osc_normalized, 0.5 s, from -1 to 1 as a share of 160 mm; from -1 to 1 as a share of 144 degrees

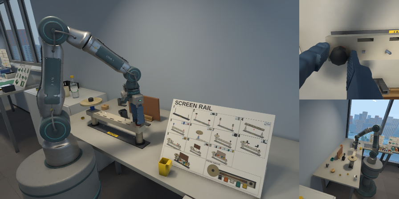R 403 -91 141, -1 0 -100, 8 100 0, 40. Base. Camera -81 -910 588, 55 77 -34, 80 -60 -7

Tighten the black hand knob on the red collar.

[-0.105, -0.065, 0.005, 0.005, -0.002, 0.435, 0.12, 0.000, 0.000, 0.000]
